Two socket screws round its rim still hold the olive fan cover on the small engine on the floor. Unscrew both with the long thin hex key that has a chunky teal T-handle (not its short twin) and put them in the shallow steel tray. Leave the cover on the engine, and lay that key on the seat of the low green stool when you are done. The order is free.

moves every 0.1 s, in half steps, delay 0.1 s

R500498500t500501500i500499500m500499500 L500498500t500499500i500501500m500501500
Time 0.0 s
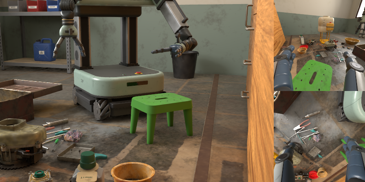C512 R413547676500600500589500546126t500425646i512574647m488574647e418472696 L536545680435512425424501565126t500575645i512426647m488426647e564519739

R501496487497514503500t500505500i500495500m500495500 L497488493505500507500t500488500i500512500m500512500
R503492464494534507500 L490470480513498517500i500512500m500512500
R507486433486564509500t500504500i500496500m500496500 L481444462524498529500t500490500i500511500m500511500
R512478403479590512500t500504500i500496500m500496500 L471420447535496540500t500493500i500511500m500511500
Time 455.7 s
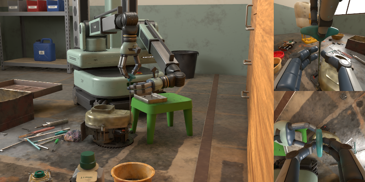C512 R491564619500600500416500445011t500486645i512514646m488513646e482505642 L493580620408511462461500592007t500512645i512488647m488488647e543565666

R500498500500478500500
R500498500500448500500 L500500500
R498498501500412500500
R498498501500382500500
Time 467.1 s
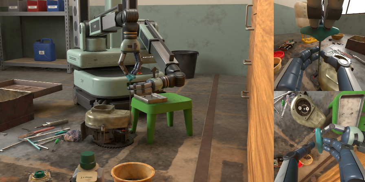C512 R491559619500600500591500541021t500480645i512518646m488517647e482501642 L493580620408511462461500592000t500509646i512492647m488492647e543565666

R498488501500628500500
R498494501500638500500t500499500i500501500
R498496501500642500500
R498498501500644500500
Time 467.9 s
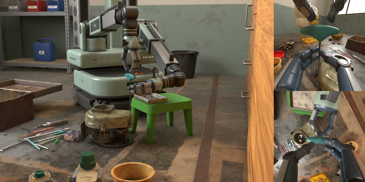C512 R491558619500600500554500416024t500479645i512520646m488520647e482500642 L493580620408511462461500592000t500509646i512492647m488492647e543565666

R500498500500644500500
R500498500500644500500
R498498501500644500500
R498502501500638500500
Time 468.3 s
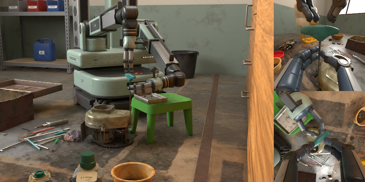C512 R491558619500600500466500406024t500479645i512520646m488520647e482500642 L493580620408511462461500592000t500509646i512492647m488492647e543565666

R500514500500610500500
R501526502500576500500
R501532502498542501500
R501532502498522501500
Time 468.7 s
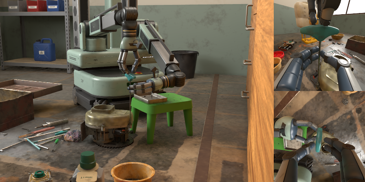C512 R491560619500600500419500441024t500479645i512520646m488520647e482503642 L493580620408511462461500592000t500509646i512492647m488492647e543565666

R500522500
hold
hold
hold
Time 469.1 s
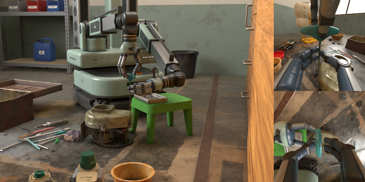C512 R491564619500600500416500446024t500479645i512520646m488520647e482505642 L493580620408511462461500592000t500509646i512492647m488492647e543565666

hold
Rt500505500i500495500m500495500 Lt500497499i500502499m500502499
Lt500499500i500501500m500501500
Ri500495500m500495500 Lt500502500i500498500m500498500
Rt500505500i500495500m500495500 Lt500503500i500497500m500497500
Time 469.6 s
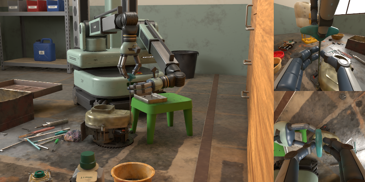C512 R491564619500600500416500446016t500483645i512516647m488516647e482505642 L493580620408511462461500592002t500510646i512491647m488491647e543565666

Rt500500501i500495500m500495500
Rt500499500i500500499m500498500 Li500498500
Rt500508497i500495498m500494498
Rt500518492i500490495m500490495
Rt500523489i500485494m500485493
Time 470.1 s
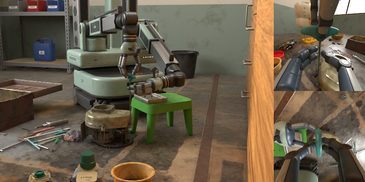C512 R491564619500600500416500446013t500483646i512514646m488513647e482505642 L493580620408511462461500592007t500512646i512488647m488488647e543565666

Rt500521490i500484494m500485493
R500498500500492500500m500484493
R500498500500478500500
R500498500500448500500 L500500500
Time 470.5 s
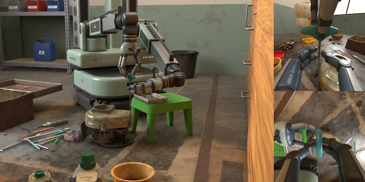C512 R491564619500600500416500445010t500485645i512513646m488513646e482505642 L493580620408511462461500592007t500513646i512488647m488488647e543565666

R500496500500410500500
R500496500502380499500
R500496500502364499500
R499498498500358500500
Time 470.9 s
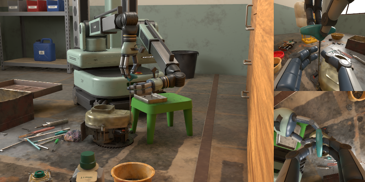C512 R491564619500600500446500416010t500485645i512513646m488513646e482505642 L493580620408511462461500592007t500513646i512488647m488488647e543566666

R499498498500356500500
R500498500500356500500
R502498499500356500500
R503498501500356500500
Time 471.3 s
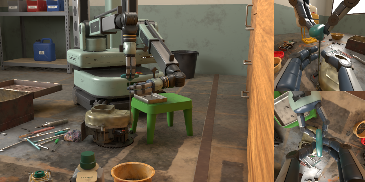C512 R491564619500600500523500403010t500485645i512513646m488513646e482505642 L493580620408511462461500592007t500513646i512488647m488488647e543566666

R503498501500354500500
R503498501500354500500
R503498501500354500500
R501496502500356500500
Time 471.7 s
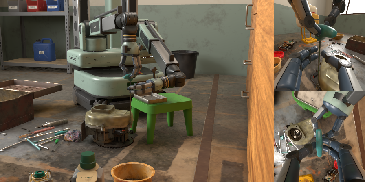C512 R491564619501600500591500459010t500485645i512513646m488513646e482505642 L493580620408511462461500592007t500513646i512488647m488488647e543566666

R501496502498356501500
R501496502498372501500
R500498500498400501500
R500498500501436502500
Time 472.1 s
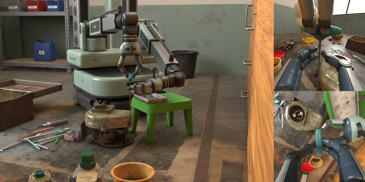C512 R491564619501600500596499528010t500485645i512513646m488513646e482505642 L493580620408511462461500592007t500513646i512488647m488488647e543566666

R500498500501466502500
hold
hold
hold
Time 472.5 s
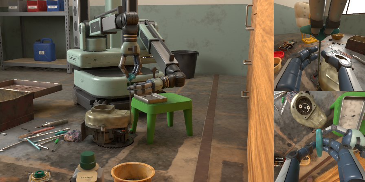C512 R491564619500600501585500553010t500485645i512513646m488513646e482505642 L493580620408511462461500592007t500513646i512488647m488488647e543566666

hold
Lt500494500i500507500m500506500
hold
Lt500494499i500507499m500506499
Lt500497498i500503498m500503498
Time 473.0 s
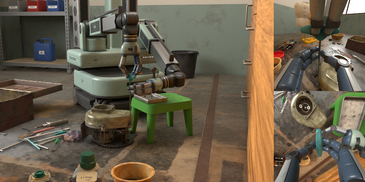C512 R491564619500600501584500554010t500485645i512513646m488513646e482505642 L493580620408511462461500592000t500509645i512492647m488492647e543566666

Lt500494496i500505497m500505497
hold
hold
Lt500494498i500504498
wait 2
R500496500498502501500t500510496i500492497m500492497
R500494500498504501500t500501500i500499500m500499500
R500488500t500498500i500502500m500502500
R500480500500508500500t500496500i500504500m500504500
R500470500500520500500t500495500i500506500m500506500
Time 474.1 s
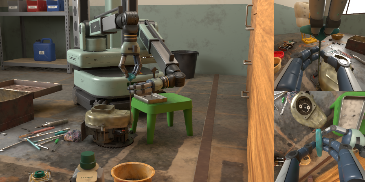C512 R491564619500600500585500552014t500483646i512515647m488514647e482505642 L493580620408511462461500592000t500509646i512492647m488492647e543566666

R500464500500538500500m500506500
R500468500500572500500m500504500
R500478500500606500500m500501500
R498488501500628500500
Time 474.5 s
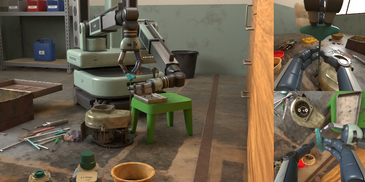C512 R491558619500600500596500528025t500479646i512520647m488521647e483500642 L493581620408511462461500592000t500509646i512492647m488492647e543566666

R498494501500638500500
R498496501500642500500
R498498501500644500500
R498498501500644500500
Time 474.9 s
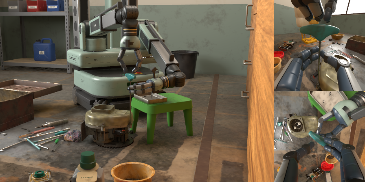C512 R491557619500600500588500453025t500479646i512520647m488520647e482500642 L493581620408511462461500592000t500509646i512492647m488492647e543566666

R498498501500644500500
R500498500500644500500
R500498500500644500500
R500498500498644501500
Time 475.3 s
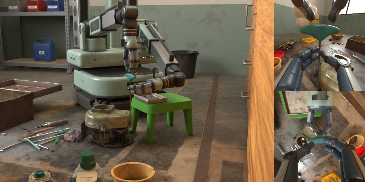C512 R491557619500600500536500407025t500479646i512521647m488520647e482500642 L493581620408511462461500592000t500509646i512492647m488492647e543566666

R498498501498644501500
R498498501500644500500
R500502500500640500500
R500514500500612500500
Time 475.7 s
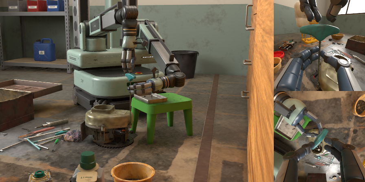C512 R491558619500600500457500410025t500479646i512521647m488520647e482500642 L493581620408511462461500592000t500509646i512492647m488492647e543566666

R501526502500576500500
R501532502500542500500
R501532502500522500500
R500522500
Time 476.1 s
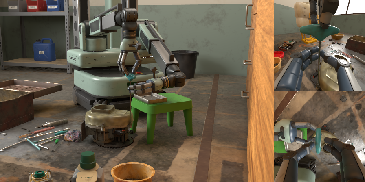C512 R491562619500600500417500445025t500479646i512521647m488520647e482504642 L493581620408511462461500592000t500509646i512492647m488492647e543566666

hold
hold
hold
hold
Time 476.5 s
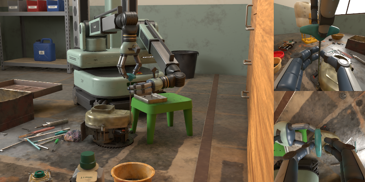C512 R491564619500600500415500447025t500479646i512521647m488520647e482505642 L493581620408511462461500592000t500509646i512492647m488492647e543566666

Rt500506500i500495500m500494500 Lt500497499i500502499m500502499
Lt500501500i500501500m500501500
Rt500506500i500495500m500494500 Lt500502500i500498500m500498500
Rt500501500i500495500m500494500 Lt500503500i500497500m500497500
Ri500495500m500494500
